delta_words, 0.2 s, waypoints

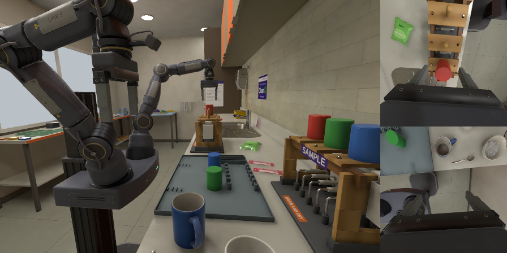R -157 37 409, 0 100 0, -13 0 -99, 110. L 127 33 1207, -1 100 0, -99 -1 14, 76. Base. Camera 341, -1 18 98, 100 3 0

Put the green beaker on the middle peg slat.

R tipaway 0 L left 4 down 9 near 57 tipaway 0 B500500500
